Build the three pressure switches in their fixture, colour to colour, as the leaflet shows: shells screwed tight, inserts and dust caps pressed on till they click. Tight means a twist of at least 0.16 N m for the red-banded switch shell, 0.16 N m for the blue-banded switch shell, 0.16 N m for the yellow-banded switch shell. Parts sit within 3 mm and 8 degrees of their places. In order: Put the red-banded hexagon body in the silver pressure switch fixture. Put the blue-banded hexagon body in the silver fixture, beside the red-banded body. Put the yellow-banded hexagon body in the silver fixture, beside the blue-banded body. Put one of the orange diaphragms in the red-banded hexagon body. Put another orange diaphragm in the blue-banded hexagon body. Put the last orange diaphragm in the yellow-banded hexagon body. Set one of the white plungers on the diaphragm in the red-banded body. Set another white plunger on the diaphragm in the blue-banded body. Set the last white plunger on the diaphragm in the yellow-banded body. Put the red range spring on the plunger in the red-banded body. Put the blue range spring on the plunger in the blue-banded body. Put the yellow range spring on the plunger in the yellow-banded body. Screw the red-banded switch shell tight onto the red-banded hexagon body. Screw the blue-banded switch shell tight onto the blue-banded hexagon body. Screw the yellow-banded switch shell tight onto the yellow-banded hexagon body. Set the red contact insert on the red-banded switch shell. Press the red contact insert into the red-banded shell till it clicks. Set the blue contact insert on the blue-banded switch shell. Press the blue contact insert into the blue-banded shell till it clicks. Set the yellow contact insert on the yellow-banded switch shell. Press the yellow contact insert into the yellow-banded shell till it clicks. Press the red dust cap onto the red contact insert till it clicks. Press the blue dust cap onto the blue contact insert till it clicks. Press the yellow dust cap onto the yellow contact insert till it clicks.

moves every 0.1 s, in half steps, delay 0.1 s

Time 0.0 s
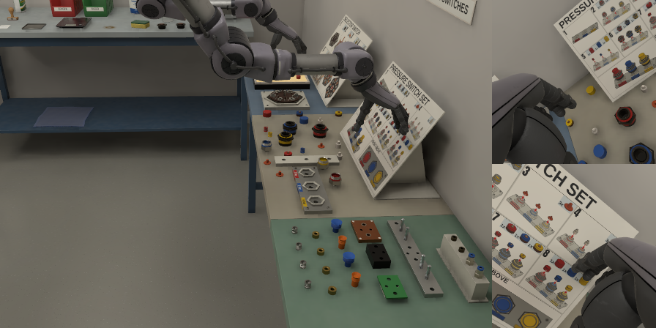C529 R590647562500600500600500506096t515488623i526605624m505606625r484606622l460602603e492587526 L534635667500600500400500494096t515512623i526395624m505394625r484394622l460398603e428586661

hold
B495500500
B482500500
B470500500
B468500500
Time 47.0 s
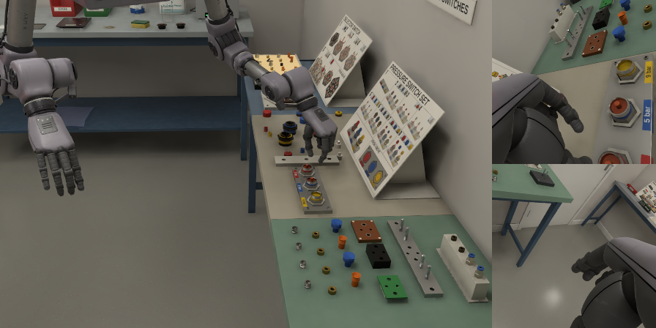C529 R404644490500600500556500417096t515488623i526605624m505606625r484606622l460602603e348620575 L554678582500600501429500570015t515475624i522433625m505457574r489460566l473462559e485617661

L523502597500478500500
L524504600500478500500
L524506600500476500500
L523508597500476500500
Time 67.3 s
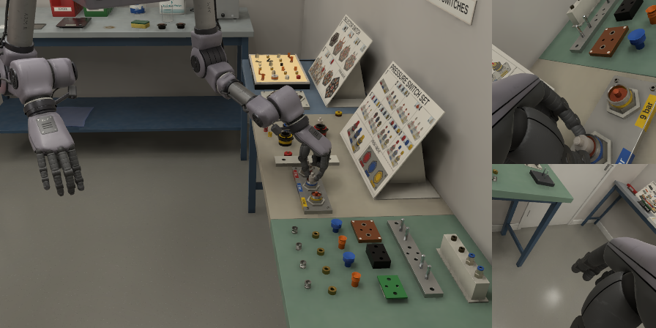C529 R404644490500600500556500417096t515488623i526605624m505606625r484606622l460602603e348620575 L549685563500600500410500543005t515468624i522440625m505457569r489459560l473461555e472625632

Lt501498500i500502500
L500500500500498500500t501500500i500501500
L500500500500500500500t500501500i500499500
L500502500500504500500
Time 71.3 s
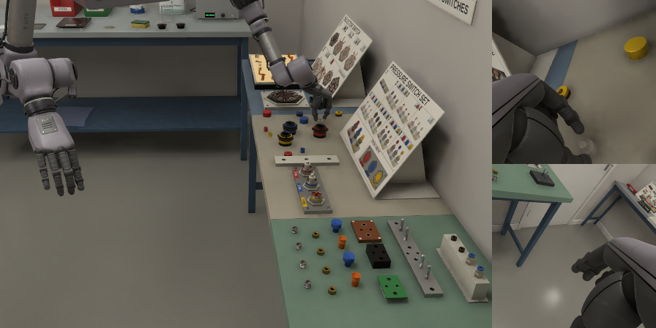C529 R404644490500600500556500417096t515488623i526605624m505606625r484606622l460602603e349620575 L569691679499600500424499435012t515472625i522434626m505457574r489460566l473462559e498586693

L500512500t500495500i499506500
Lt500497500i499506500
Lt501497499i500504498
Lt501495498i499505497m500500498r500499498l500500498
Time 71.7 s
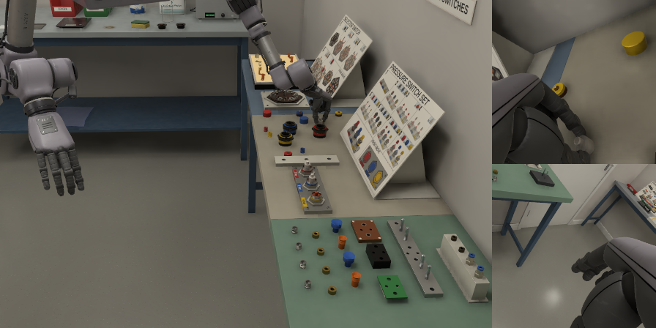C529 R404644490500600500556500417096t515488623i526605624m505606625r484606622l460602603e348620575 L569693679500600500424500436005t514469625i522440627m505457574r489460566l473462559e497589692

L501498498i500504498m500500497r500500497
L499480491500508500500m500500497l500500497
L497460480500518500500t501496499m500500497r500500497
L493450453500524500500
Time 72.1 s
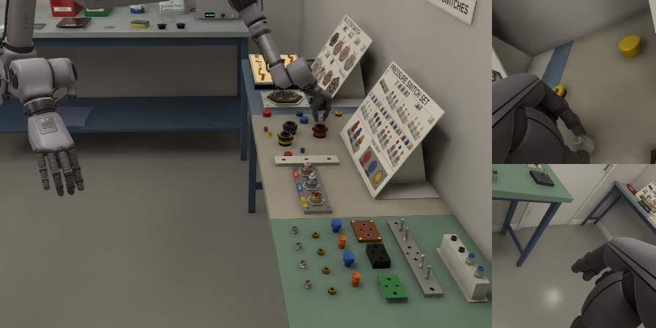C529 R404644490500600500556500417096t515488623i526605624m505606625r484606622l460602603e348620575 L569692678500600500422500437005t514468624i522440626m505457571r489460563l473462557e498588693

L492454427500526500500m500499498r500499498l500499499
L488460409500528500500
L485468404500528500500
L485474399499526502500
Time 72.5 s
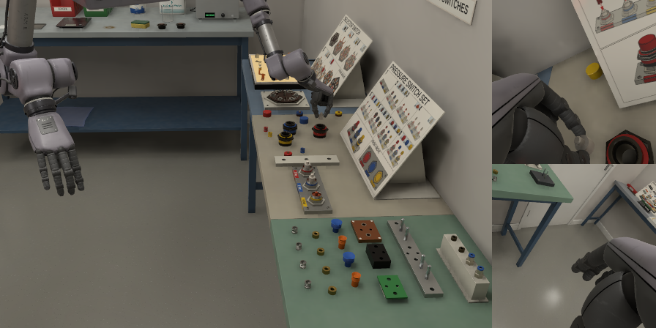C529 R404644490500600500556500417096t515488623i526605624m505606625r484606622l460602603e348620575 L567681661500600500410500456005t514468624i522440626m505456569r489459561l473462555e501580696

L485478397499526502500
L485482399500528500500
L485484397500528500500
L485486397500526500500
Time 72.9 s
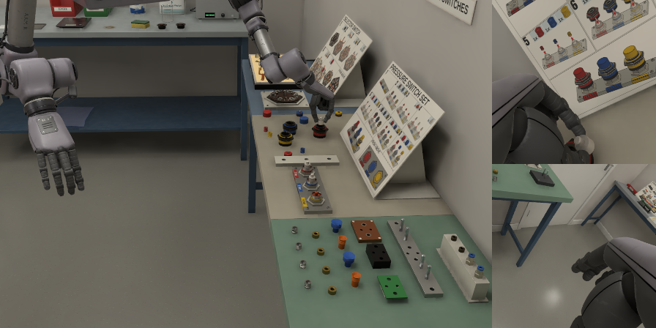C529 R404644490500600500556500417096t515488623i526605624m505606625r484606622l460602603e349620575 L564676639500600501403500475005t514468624i522440626m505456568r489459560l473462555e498588693

L485488397498526499500
L484490395498528499500
L485492397500528500500
L485494397500526500500
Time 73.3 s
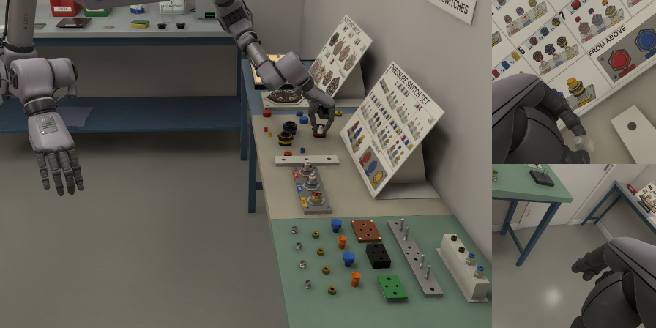C529 R404644490500600500556500417096t515488623i526605624m505606625r484606622l460602603e349620575 L561674617500600501400500494005t514468624i522440626m505456568r489459560l473462555e490603682

L486494395499526502500
L484496395499528502500
L485498399498528499500
L485500399498526499500
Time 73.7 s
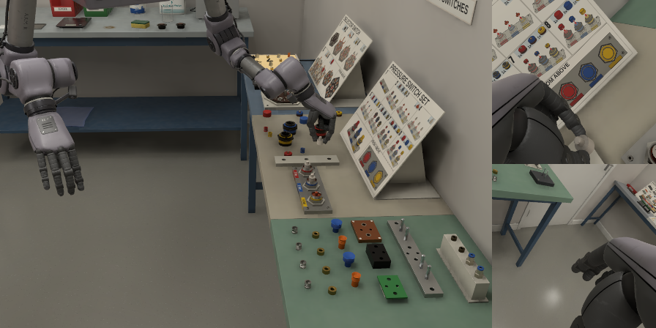C529 R404644490500600500556500417096t515488623i526605624m505606625r484606622l460602603e349620575 L558673594499600501401499515005t514468624i522440626m505456568r489459560l473462555e483616664

L485500397500526500500
L485502397500526500500
L485504397498528499500
L485508399498526499500
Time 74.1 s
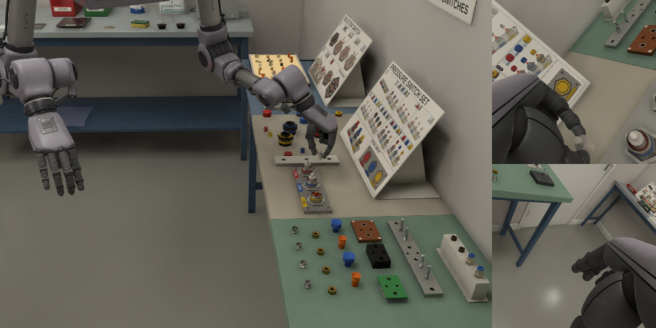C529 R404644490500600500556500417096t515488623i526605624m505606625r484606622l460602603e349620575 L554673571500600501406500534005t514468624i522440626m505456568r489459560l473462555e477623643

L487512400500526500500
L487518404500528500500
L488524413500526500500
L489530441498522499500
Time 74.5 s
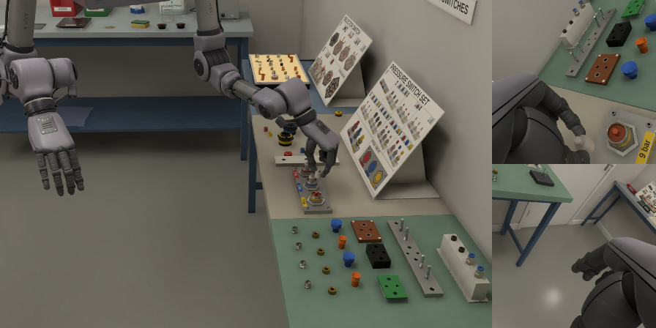C529 R404644490500600500556500417096t515488623i526605624m505606625r484606622l460602603e349620575 L552676550500600501415499553005t514468624i522440626m505456568r489459560l473462555e476625624

L493532466498516499500
L498520489500508500500
hold
L500500500
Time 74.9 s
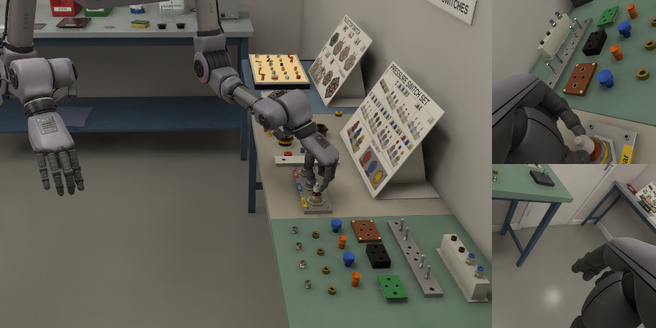C529 R404644490500600500556500417096t515488623i526605624m505606625r484606622l460602603e349620575 L550681543500600501421500561005t514468624i522440626m505456568r489459560l473462555e476624617

hold
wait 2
L500502500
L498506499
L498512499
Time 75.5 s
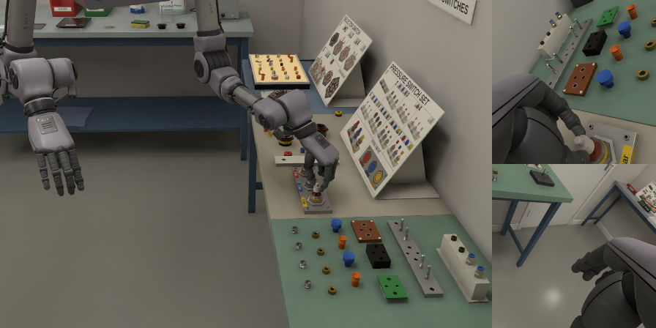C529 R404644490500600500556500417096t515488623i526605624m505606625r484606622l460602603e348620575 L550681544500600501421500561005t514468624i522440626m505456568r489459560l473462555e476624617

L500514500
L500512500
L500510500
hold
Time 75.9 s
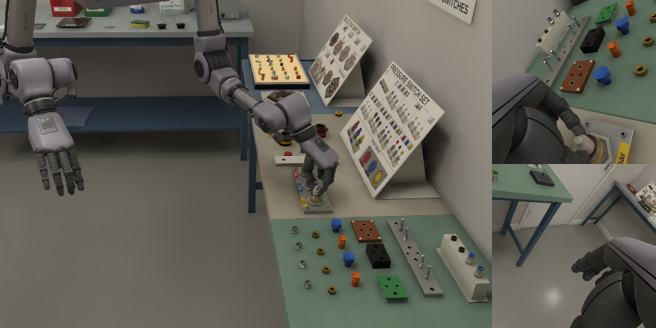C529 R404644490500600500556500417096t515488623i526605624m505606625r484606622l460602603e348620575 L550684543500600501421500561005t514468624i522440626m505456568r489459560l473462555e476624617

L500502500
hold
hold
Lt502497499
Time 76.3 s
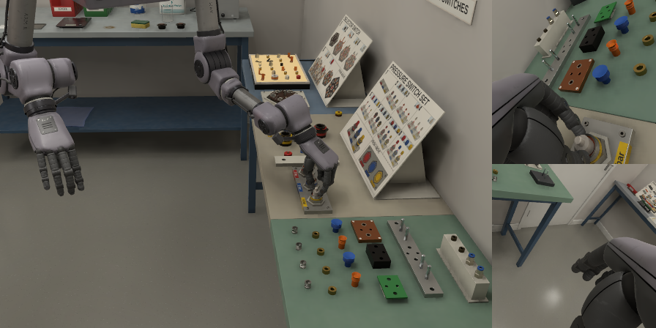C529 R404644490500600500556500417096t515488623i526605624m505606625r484606622l460602603e348620575 L550685543500600501421500561005t514468624i522440626m505456568r489459560l473462555e476624617

Lt501498500i500502499
Lt500499500i500499500
Lt499500500
L500500500500502500500t500501500i500499500
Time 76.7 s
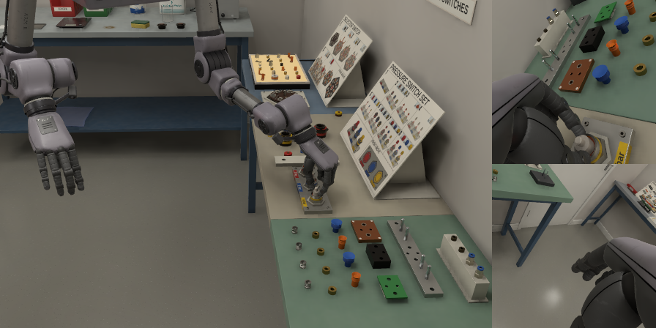C529 R404644490500600500556500417096t515488623i526605624m505606625r484606622l460602603e348620575 L550685543500600501421500561006t515469624i522439626m505456568r489459560l473462555e476624617

Li500499500
L500496500t500502500i500498500
L500476500t500505500i500495500m500500501r500500501
L497456508500496500500t500508500i501492500m500500503r500501503l500501502
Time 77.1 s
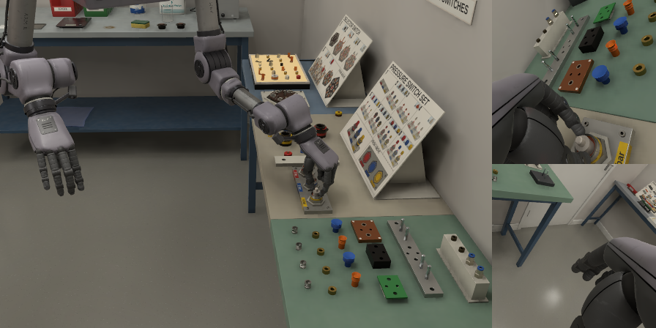C529 R404644490500600500556500417096t515488623i526605624m505606625r484606622l460602603e348620575 L550684543500600501421500561008t514470624i522438626m505456568r489459560l473462555e476624617

L490458539500484500500t501506500m500501504r500501504l500501503
L480476576499472502500m500501504r500501504l500501503
L473490601500466500500i500499500l500500502
L473496607500464500500m500500502
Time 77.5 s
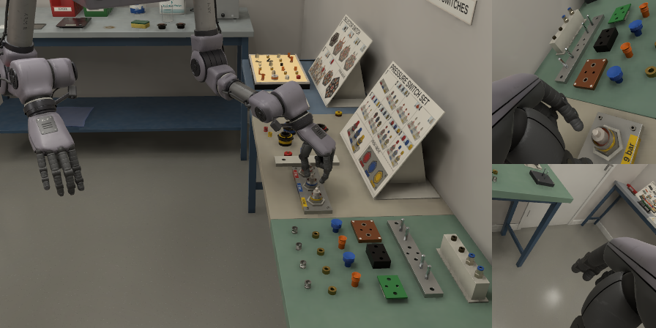C529 R404644490500600500556500417096t515488623i526605624m505606625r484606622l460602603e348620575 L548677551500600500415500552019t515477624i523430626m505457572r489460564l473463558e472625624

L474498605500464500500l500500501
L475500608502462501500
L474502605502464501500
L474504603502464501500
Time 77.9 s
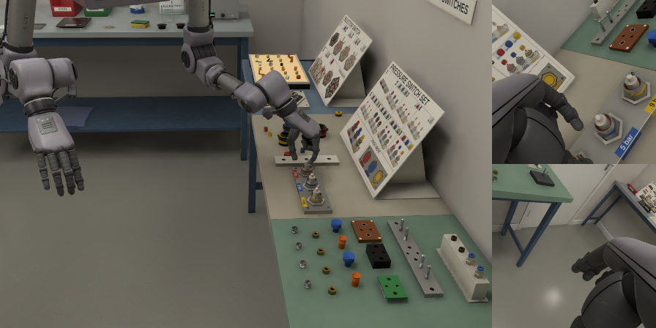C529 R404644490500600500556500417096t515488623i526605624m505606625r484606622l460602603e348620575 L542676575500600500404500527019t515477624i523430626m505457574r489460565l473463559e463624642

L474504605502464501500r500500501
L474504605500464500500
L473506607500464500500
L474506605502464501500
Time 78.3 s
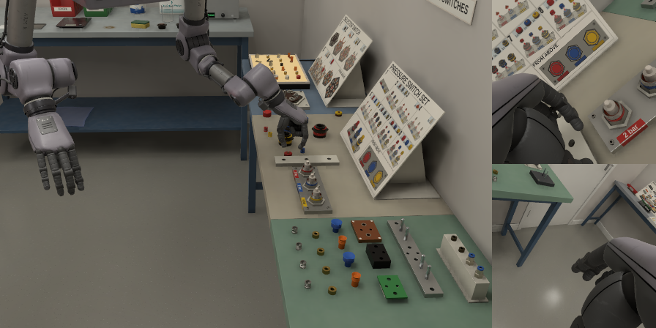C529 R404644490500600500556500417096t515488623i526605624m505606625r484606622l460602603e348620575 L536676597500600500400500500019t515477624i523430626m505457574r489460566l473463559e458619659

L473506607502464501500
L474506605500464500500
L474508605500464500500
L474508603502464501500
